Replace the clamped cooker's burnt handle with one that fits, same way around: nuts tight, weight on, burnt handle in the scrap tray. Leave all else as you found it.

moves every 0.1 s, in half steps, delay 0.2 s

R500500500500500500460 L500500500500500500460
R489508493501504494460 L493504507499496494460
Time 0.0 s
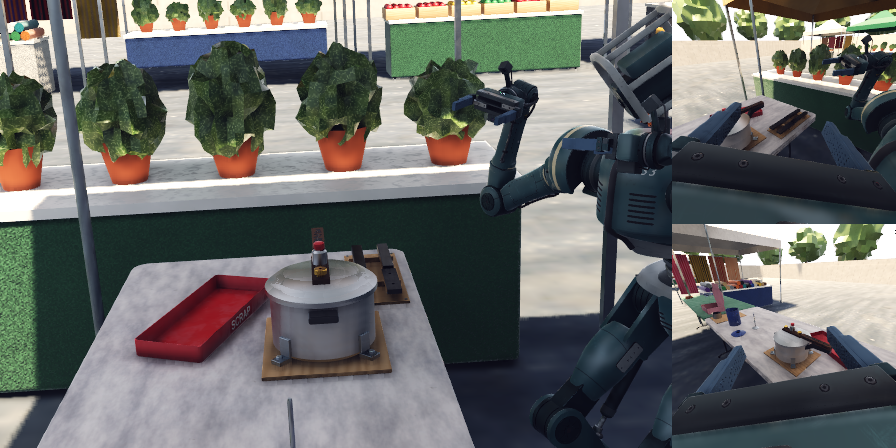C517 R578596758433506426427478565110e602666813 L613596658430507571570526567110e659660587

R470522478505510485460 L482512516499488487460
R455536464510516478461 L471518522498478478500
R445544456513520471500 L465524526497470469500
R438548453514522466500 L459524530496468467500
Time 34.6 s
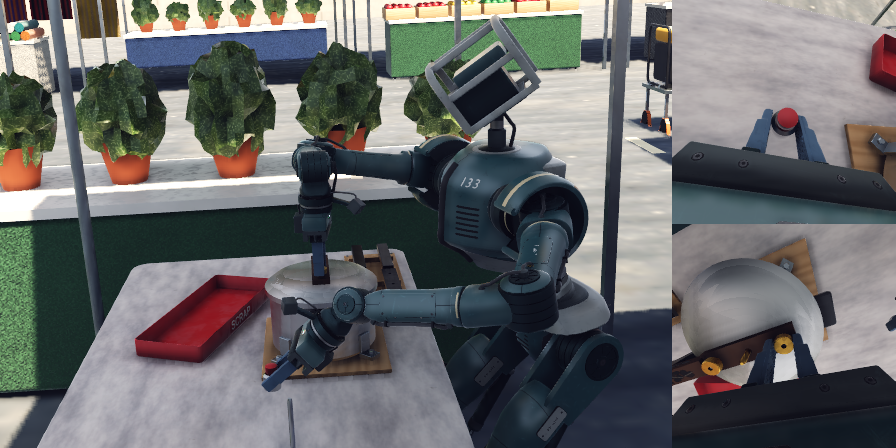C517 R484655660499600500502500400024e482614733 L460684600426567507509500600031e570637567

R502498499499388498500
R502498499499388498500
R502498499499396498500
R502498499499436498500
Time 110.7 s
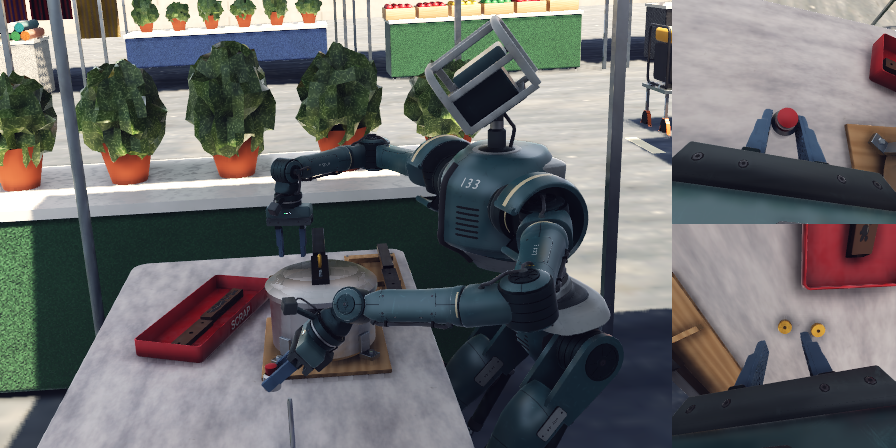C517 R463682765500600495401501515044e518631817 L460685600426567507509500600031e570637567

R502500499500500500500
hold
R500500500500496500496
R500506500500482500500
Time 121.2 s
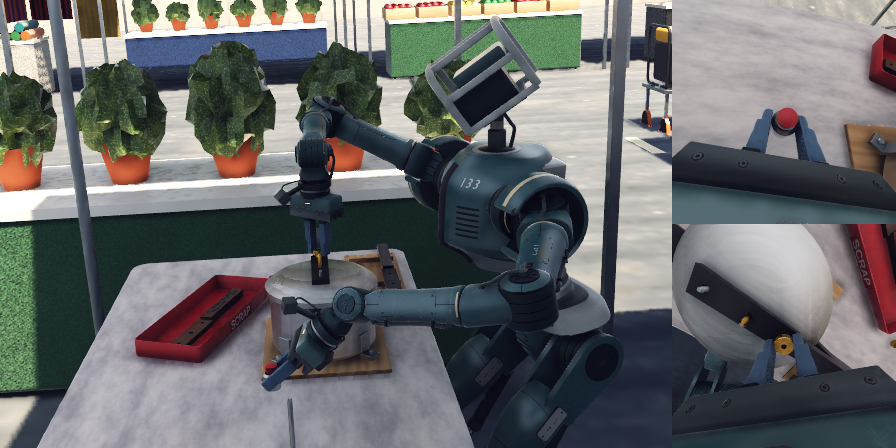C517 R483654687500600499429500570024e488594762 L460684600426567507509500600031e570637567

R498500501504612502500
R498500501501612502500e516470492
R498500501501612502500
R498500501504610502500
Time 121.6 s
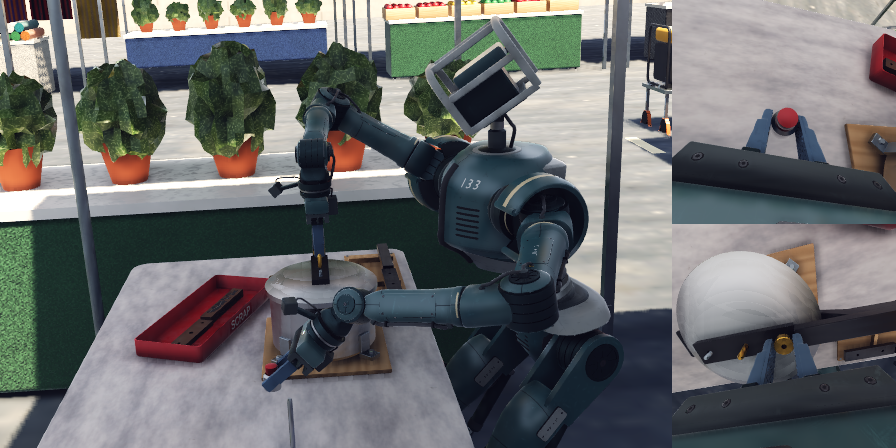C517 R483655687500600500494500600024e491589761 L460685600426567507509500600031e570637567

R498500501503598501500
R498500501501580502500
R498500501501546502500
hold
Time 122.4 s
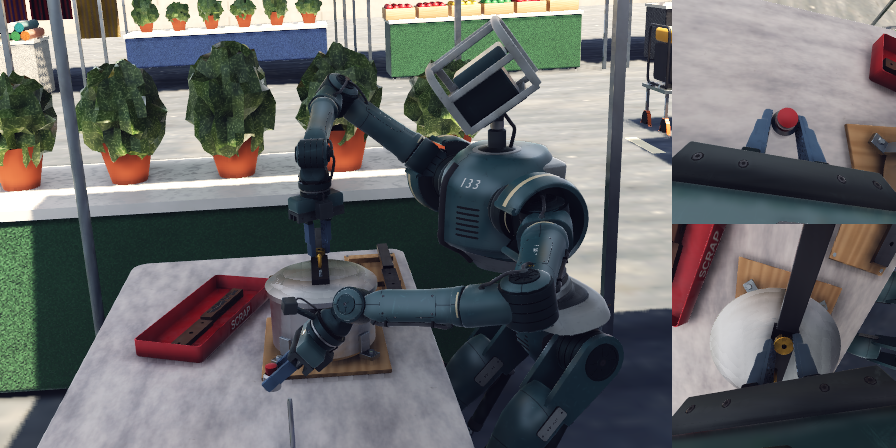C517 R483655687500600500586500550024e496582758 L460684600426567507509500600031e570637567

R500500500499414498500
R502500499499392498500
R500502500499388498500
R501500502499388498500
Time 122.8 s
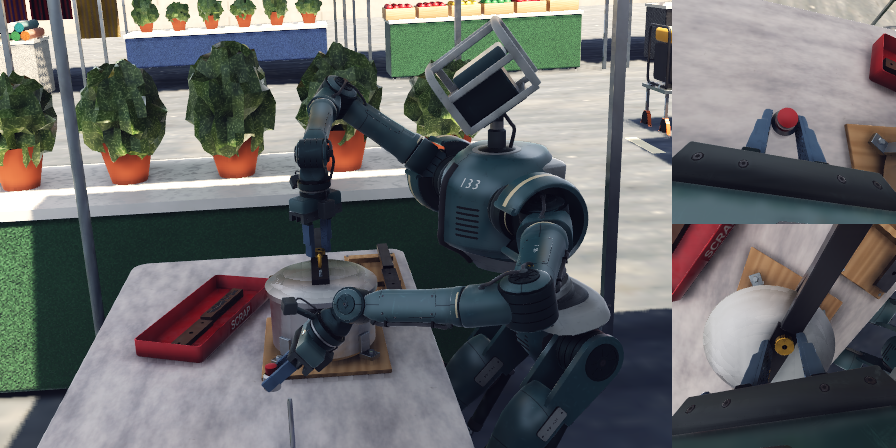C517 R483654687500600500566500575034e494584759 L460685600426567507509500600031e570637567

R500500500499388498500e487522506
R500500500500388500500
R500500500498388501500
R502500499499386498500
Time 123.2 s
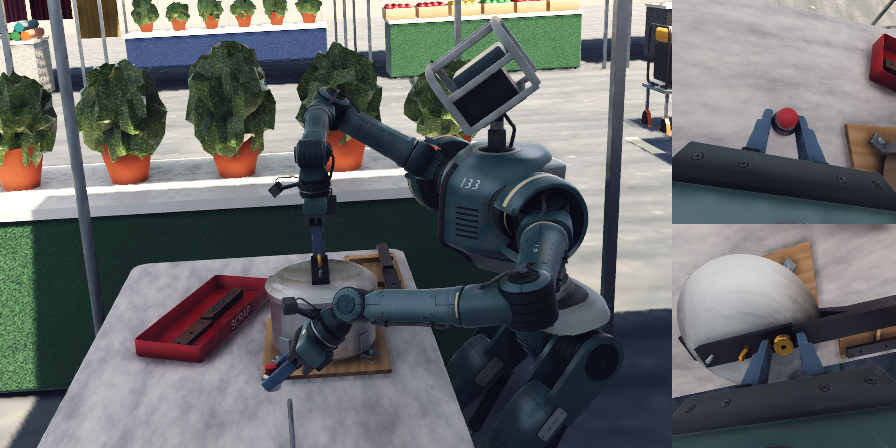C517 R483655687500600500499500600034e491590761 L460684600426567507509500600031e570637567

R500500500499386498500
R500500500499388498500e490520504
R501500502499388498500
R500500500500388500500
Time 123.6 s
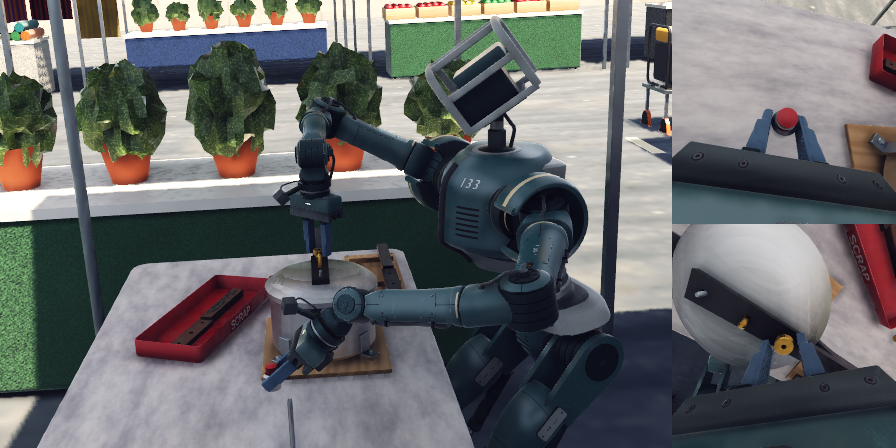C517 R483655687500600500425500566034e488596762 L460684600426567507509500600031e570637567

R500500500499388498500
R500500500499388498500e494518501
R500500500499392498500
R502500499500418500500
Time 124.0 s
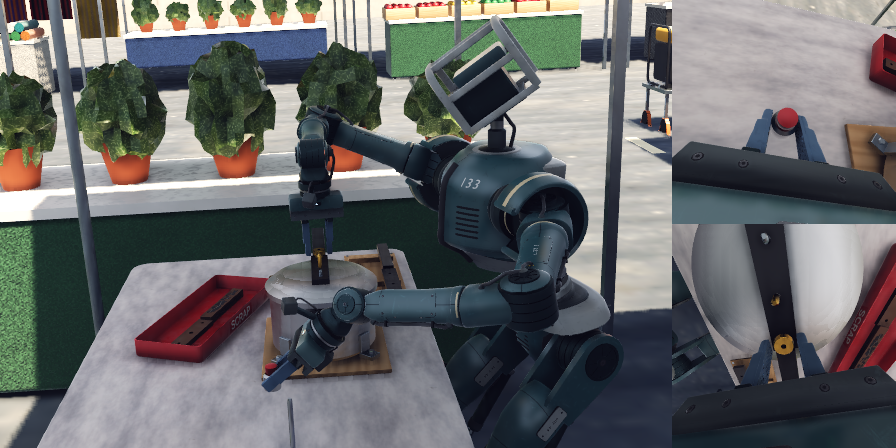C517 R483655687500600500402500479034e485601762 L460685600426567507509500600031e570637567

R500500500500446500500
R500500500500460500500
R500500500499464498500
R500500500499464498500
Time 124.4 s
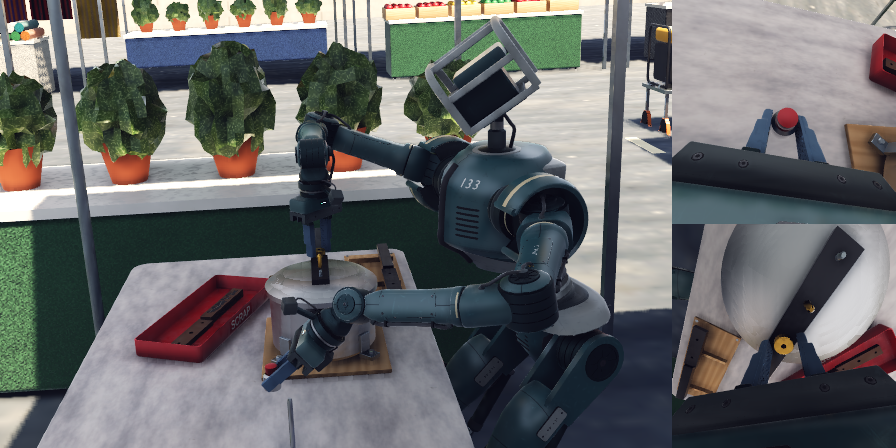C517 R483655688500600500433500426034e484604762 L460684600426567507509500600031e570637567

R500500500500464500500
R500500500500464500500
R502500499500462500500e500500500
R500500500500462500500
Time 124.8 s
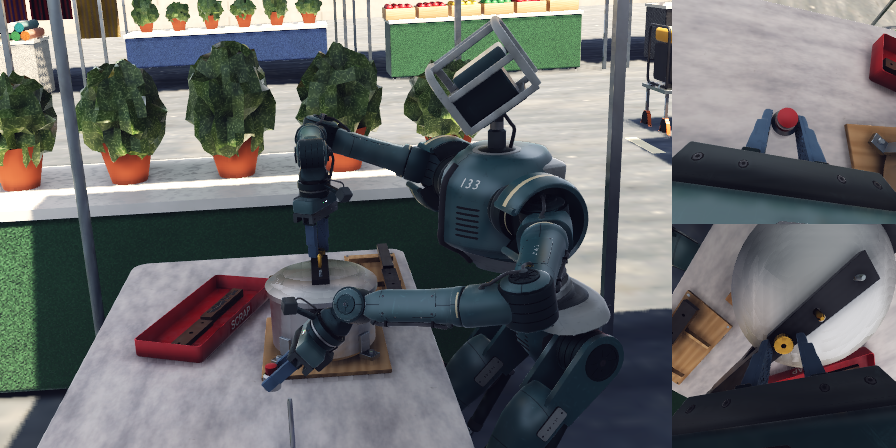C517 R483655688500600500452500412034e484606762 L460684600426567507509500600031e570637567

R500500500500464500500
R500500500500464500500
R500500500500458500500
R500500500499432498500
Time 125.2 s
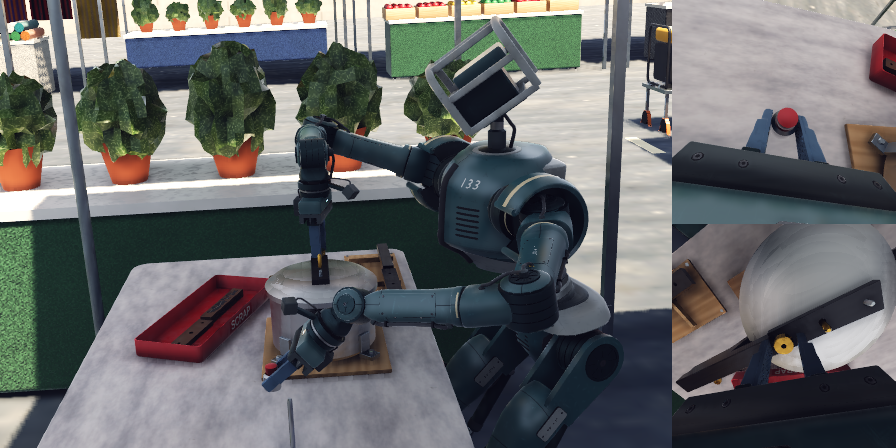C517 R483655687500600500482500402034e484606762 L460684600426567507509500600031e570637567

R500500500499404498500e496512500
R500500500499392498500
R502500499498388501500
R500502500500388500500
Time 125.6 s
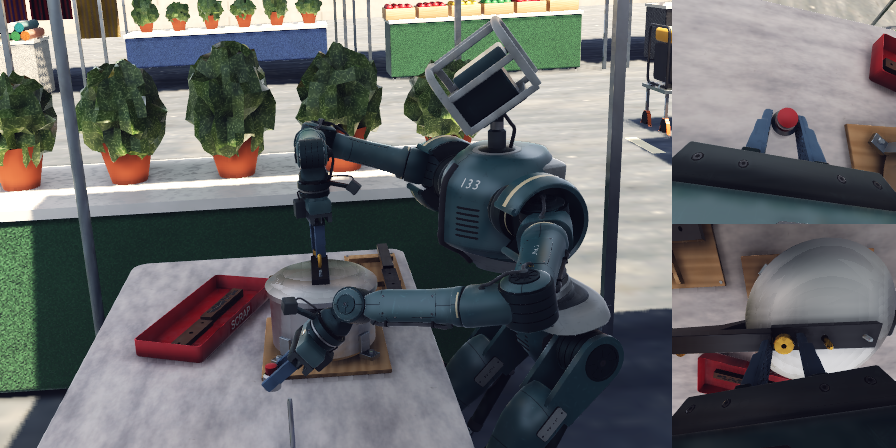C517 R483655687500600500531500405034e483609762 L460684600426567507509500600031e570637567

R501500502500404500466
R500498500500482500500e501498502
R500500500500562500500
R500500500500602500500
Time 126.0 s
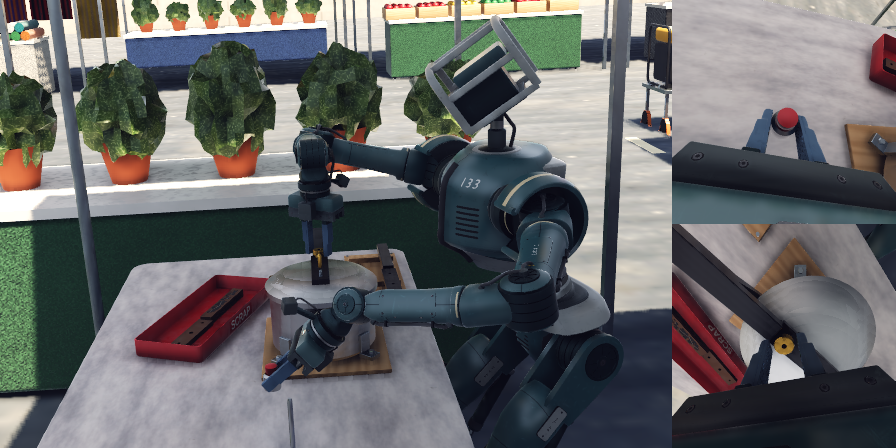C517 R483655687500600500589500455034e482613761 L460685600426567507509500600031e570637567

R500500500500612500500e505482504
R500500500501614502500
R500500500501614502500
R500500500501612502500e506482501
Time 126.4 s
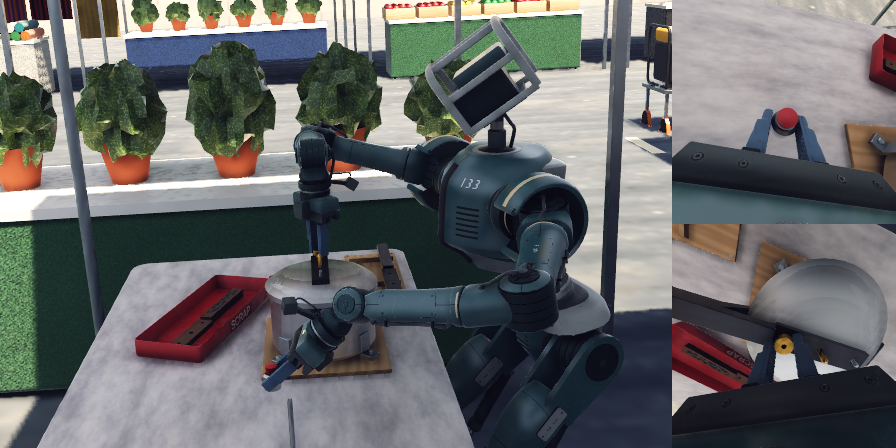C517 R483655687500600500556500417024e483610762 L460684600426567507509500600031e570637567

R500500500503608501500
R500500500502582499500
R500500500500554500500
R500500500500540500500
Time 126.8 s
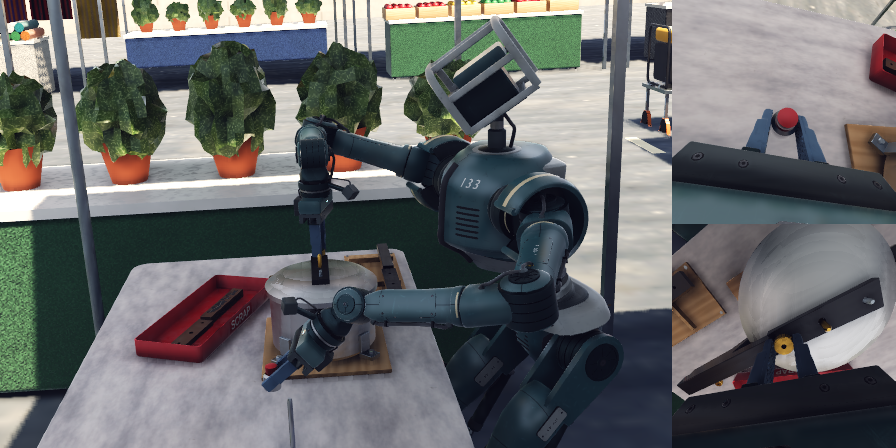C517 R483655687500600500467500406024e484606762 L460684600426567507509500600031e570637567

R500500500500536500500e504488500
R500500500501536502500
R500500500503538501500
R500500500502538499500
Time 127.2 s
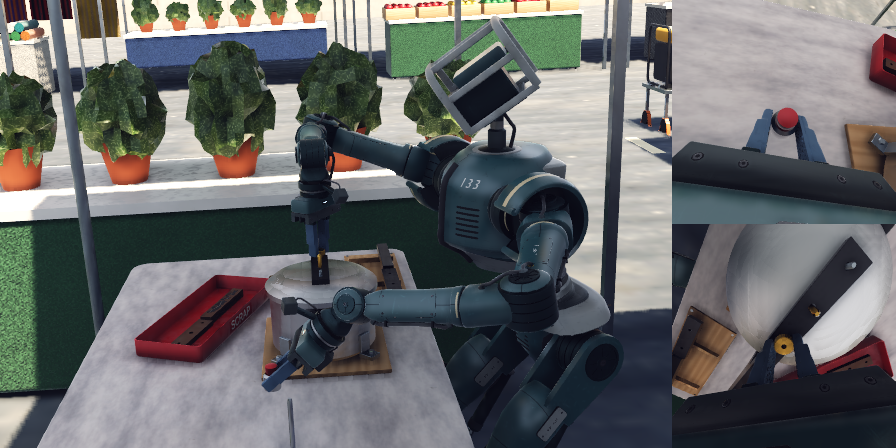C517 R483655687500600499437500423024e484604762 L460685600426567507509500600031e570637567

R500500500500536500500
R500500500500536500500
R500500500500536500500
R500500500500538500500
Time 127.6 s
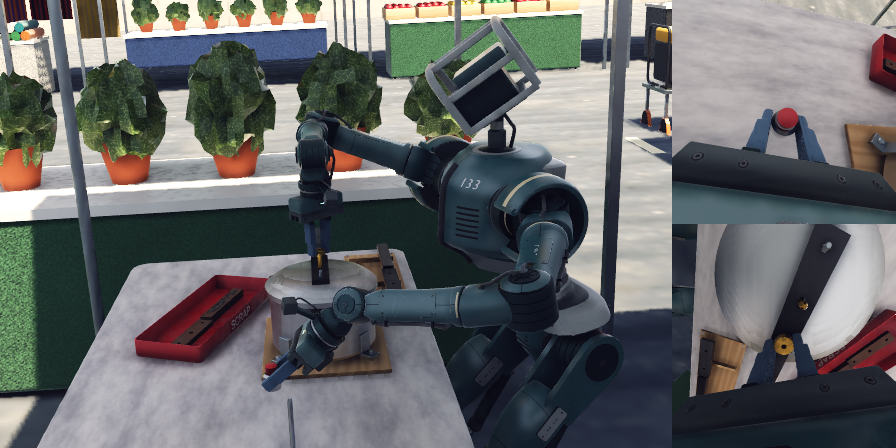C517 R483655687500600500420500441024e485603762 L460684600426567507509500600031e570637567

R500500500500542500500
R500500500500568500500e506482499
R500500500501596502500
R500500500501608502500
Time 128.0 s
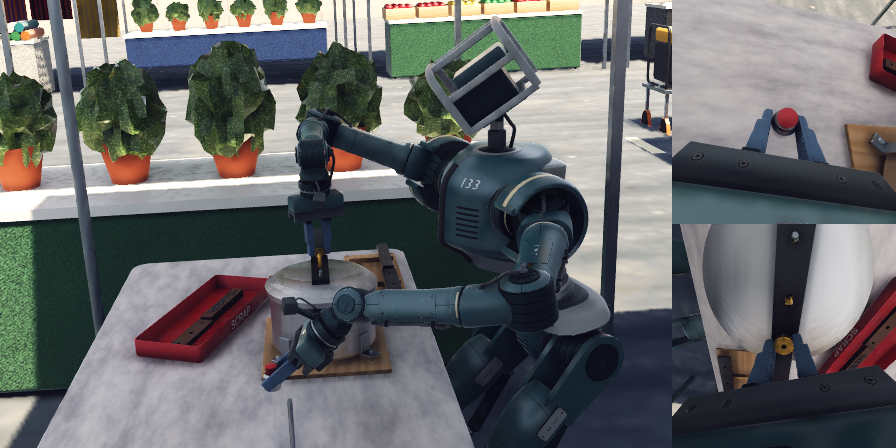C517 R483655687500600500405500469024e485602762 L460684600426567507509500600031e570637567

R500500500501612502500
R500500500501614502500e512474497
R500500500503612501500
R498500501503612501500
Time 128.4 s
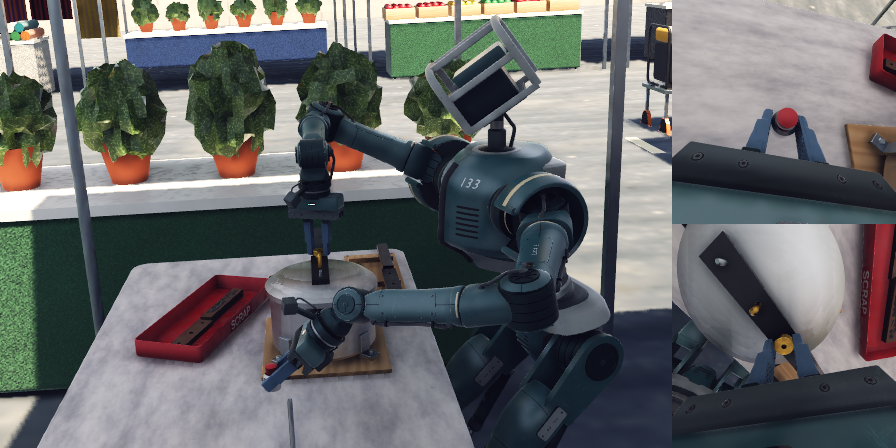C517 R483655687500600500406500534024e487597762 L460684600426567507509500600031e570637567

R498500501501612502500e513474494
R498500501501614502500
R498500501503612501500
R498500501503612501500e519468488
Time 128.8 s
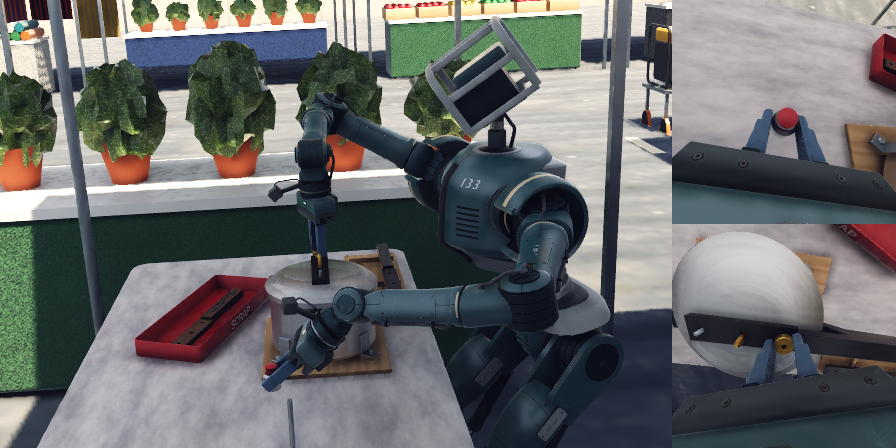C517 R483655687500600499472501596024e490592762 L460684600426567507509500600031e570637567

R498500501504612502500
R498502501504612502500
R498502501503604501500
R498500501502564499500
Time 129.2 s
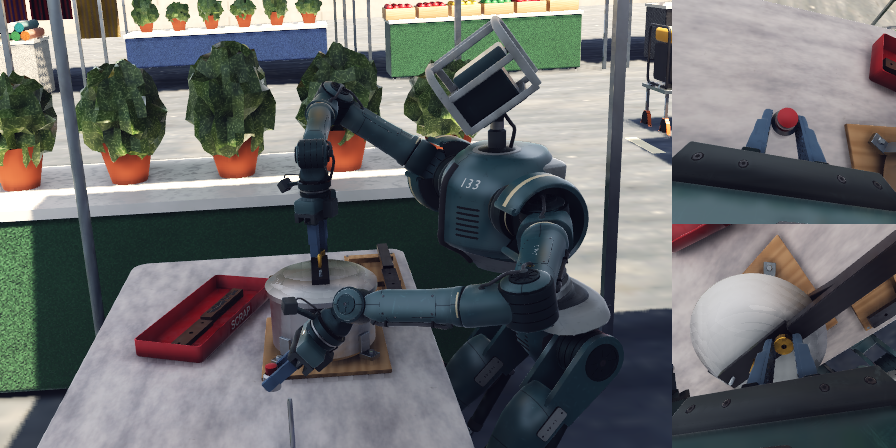C517 R483655687500600499543501590024e493586760 L460684600426567507509500600031e570637567

R498500501502524499500
hold
hold
R498500501500454500510
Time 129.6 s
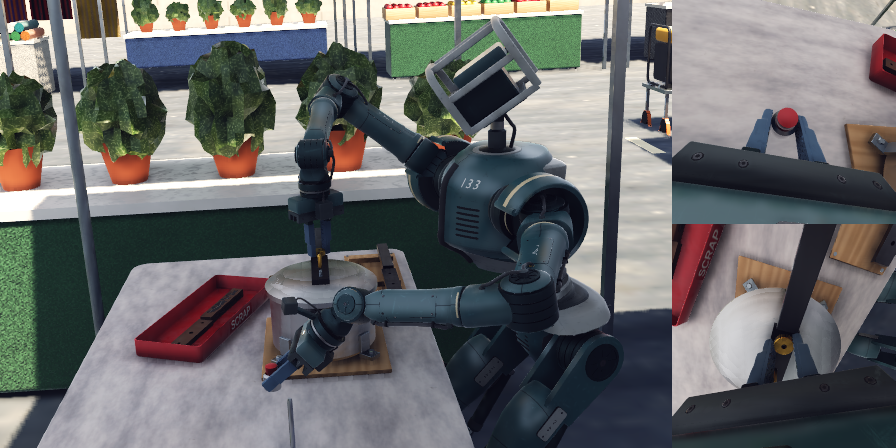C517 R483655687500600500586500551024e496582759 L460684600426567507509500600031e570637567

R498500501500408500500
R500500500502388499500
R502500499500388500500e484524505
R502500499499388498500
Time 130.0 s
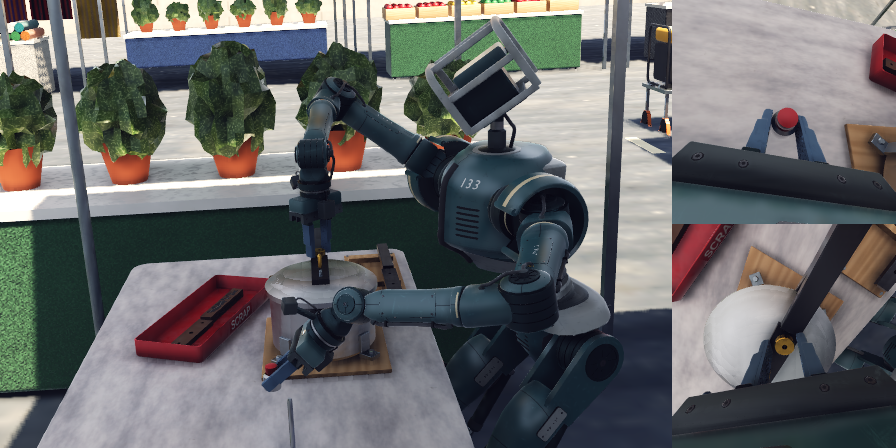C517 R483655687500600500566500575034e494585760 L460684600426567507509500600031e570637567

R501500502499388498500
R500500500499388498500
R500500500500388500500e488522503
R500500500500386500500
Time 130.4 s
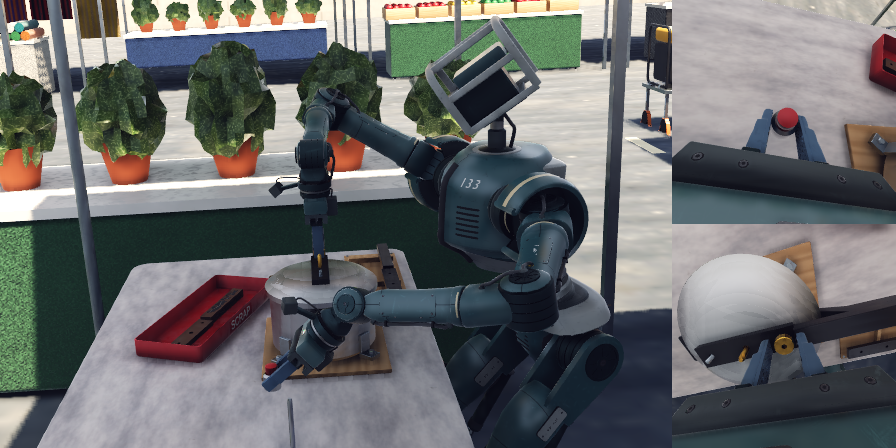C517 R483655687500600500489500599034e490591761 L460684600426567507509500600031e570637567

R500500500499386498500
R500500500499388498500
R500500500499388498500e492518502
R500500500500388500500
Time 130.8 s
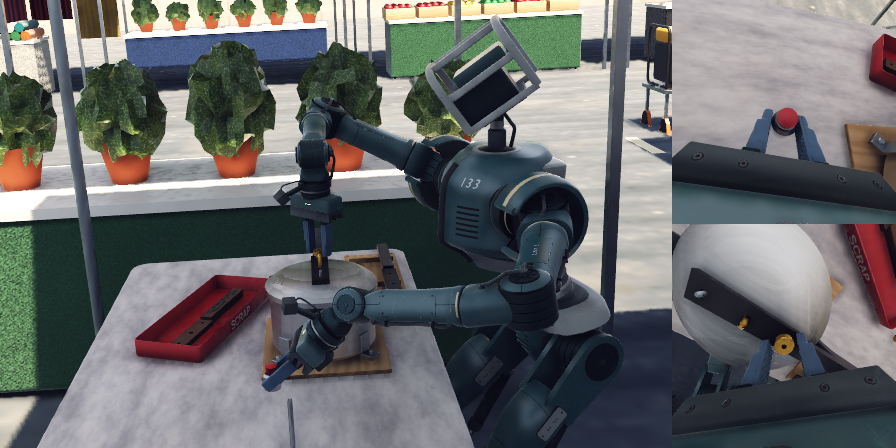C517 R483655687500600500419500558034e487596762 L460684600426567507509500600031e570637567

R500500500500388500500
R500500500499388498500
R500500500499392498500
R500500500499418498500e497510499
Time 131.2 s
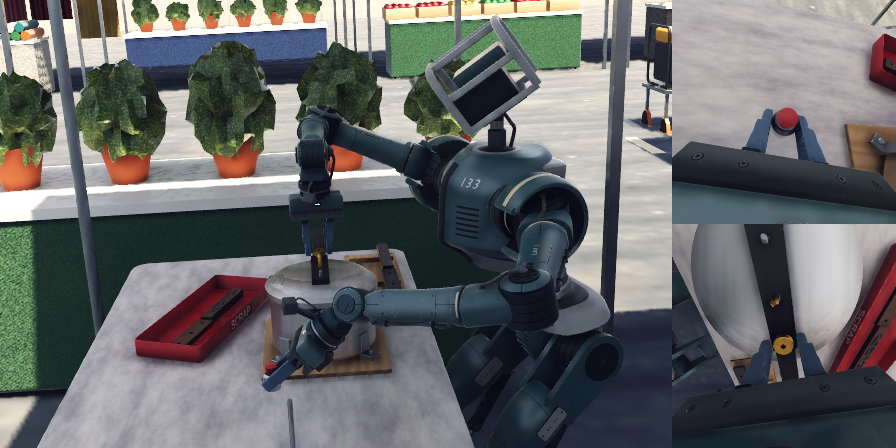C517 R483655687500600500402500479034e485601762 L460684600426567507509500600031e570637567

R503500501500446500500
R502498499500460500500
R500500500500462500500
R500500500500464500500
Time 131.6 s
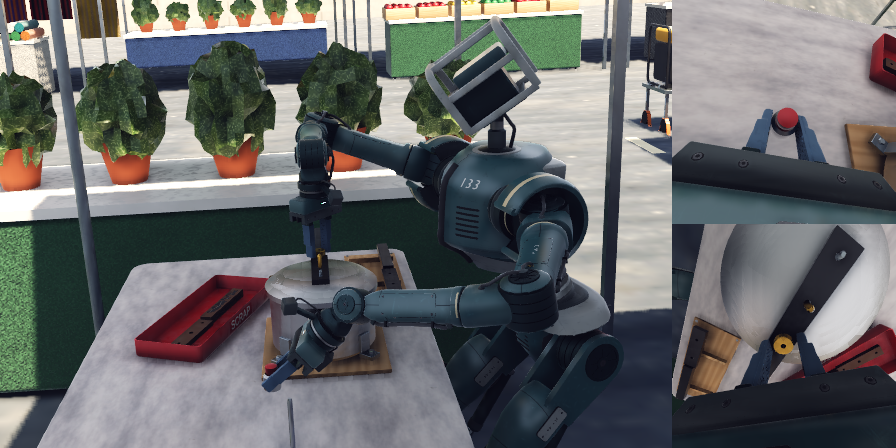C517 R483655687500600500430500429034e484604762 L460685600426567507509500600031e570637567

R500500500500464500500
R500500500499464498500
R500500500499464498500
R500500500500464500500
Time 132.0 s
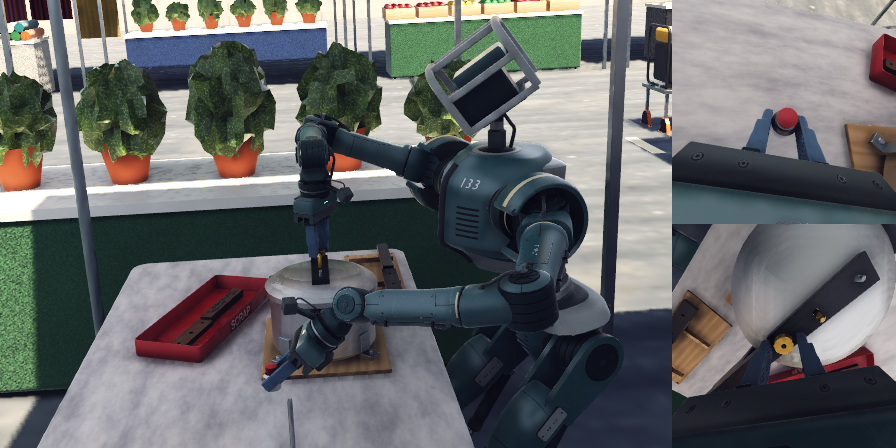C517 R483655687500600500456500410034e484605762 L460684600426567507509500600031e570637567

R500500500500462500500
R500500500500462500500
R500500500500458500500e500500500
R500500500500434500500
